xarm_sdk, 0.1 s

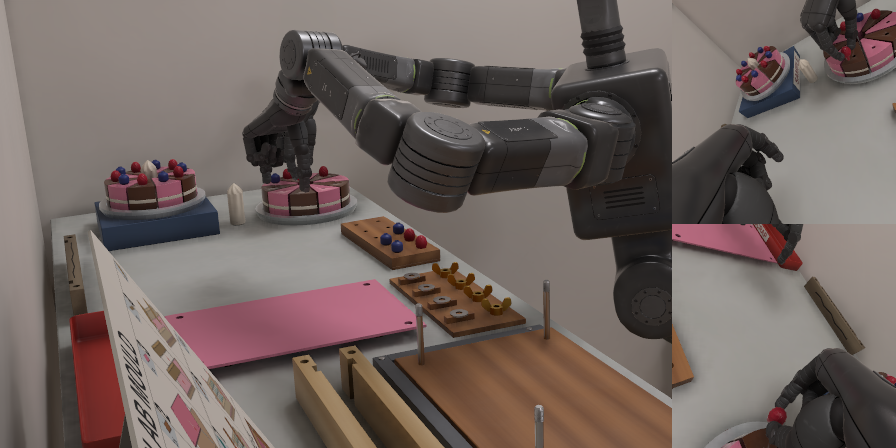R 592 3 964, 0 0 -100, 33 94 0, 6, tips 15 31 124, 16 58 125, 7 45 63, -10 43 56, -22 41 51. L 516 258 1012, 0 0 -100, -87 49 0, 53, tips 15 -1 124, 15 -93 125, 6 -44 74, -10 -40 66, -21 -39 59. Base. Camera -24 1548 1337, 32 -90 -28, -95 -32 -7
right.set_servo_cartesian([592.2, 3.0, 963.9, 179.9, -0.3, 160.9])
right.set_gripper_position(49)
right.move_thumb(15.1, 31.1, 124.4)
right.move_index(16.1, 58.5, 125.3)
right.move_middle(6.8, 44.9, 62.8)
right.move_ring(-10.0, 43.2, 55.5)
right.move_little(-21.7, 41.4, 51.2)
left.set_servo_cartesian([515.8, 257.7, 1012.2, -179.8, 0.0, -119.6])
left.set_gripper_position(465)
left.move_thumb(15.5, -0.6, 124.4)
left.move_index(14.9, -92.8, 125.4)
left.move_middle(6.3, -43.6, 74.2)
left.move_ring(-9.9, -40.3, 65.9)
left.move_little(-21.5, -38.8, 59.4)
base.move(0.0, 0.0, 0.0)

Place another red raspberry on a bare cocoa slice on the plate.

right.set_servo_cartesian([646.1, -36.2, 963.8, 180.0, -0.1, 157.6])
right.set_gripper_position(0)
right.move_thumb(16.0, 42.6, 121.3)
right.move_index(17.8, 48.0, 121.6)
right.move_middle(6.7, 44.3, 63.0)
right.move_ring(-10.4, 42.7, 55.6)
right.move_little(-21.1, 41.0, 51.7)
left.set_servo_cartesian([515.7, 257.5, 1012.3, -179.8, -0.1, -119.6])
left.set_gripper_position(468)
left.move_thumb(15.4, -0.1, 124.3)
left.move_index(14.9, -92.9, 125.4)
left.move_middle(6.3, -43.7, 73.7)
left.move_ring(-9.9, -40.2, 65.4)
left.move_little(-21.2, -38.8, 59.5)
base.move(-0.1, 0.0, 0.0)
